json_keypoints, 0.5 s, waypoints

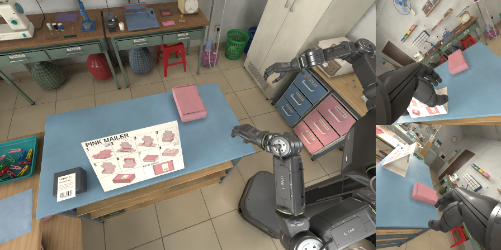R 524 -199 1152, 20 7 -98, 92 33 21, 31, tips 13 18 104, 18 61 105, 4 61 105, -11 62 102, -24 63 92. L 524 203 1152, 19 -8 -98, -92 34 -21, 30, tips 12 -18 105, 18 -61 105, 3 -61 106, -11 -62 103, -23 -63 92. Base. Camera 564 634 1777, 24 -48 -84, -85 -52 6
{"right": {"points": [500.2, -206.9, 1269.7, 500.8, -207.0, 1147.0, 547.3, -190.1, 1157.7], "thumb": [12.7, 17.6, 104.5], "index": [17.7, 61.0, 105.5], "middle": [3.6, 60.8, 105.4], "ring": [-10.7, 61.6, 102.4], "little": [-23.5, 63.2, 91.6]}, "left": {"points": [500.9, 212.1, 1269.2, 501.0, 211.5, 1146.6, 547.4, 194.5, 1157.1], "thumb": [12.4, -18.0, 104.6], "index": [17.9, -61.1, 105.2], "middle": [3.4, -61.0, 105.5], "ring": [-10.6, -61.8, 102.5], "little": [-23.0, -63.0, 91.6]}, "base": [0.0, 0.0, 0.000]}

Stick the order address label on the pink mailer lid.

{"right": {"points": [500.8, -206.6, 1269.5, 501.1, -206.6, 1146.8, 547.9, -189.7, 1157.5], "thumb": [12.8, 17.2, 104.7], "index": [17.7, 61.0, 105.8], "middle": [3.7, 60.9, 105.7], "ring": [-10.8, 61.5, 102.4], "little": [-23.5, 63.0, 91.6]}, "left": {"points": [501.3, 212.6, 1268.9, 501.4, 212.0, 1146.3, 547.7, 195.0, 1156.8], "thumb": [12.5, -17.5, 104.6], "little": [-23.0, -63.2, 91.6]}, "base": [14.6, 110.4, -0.303]}
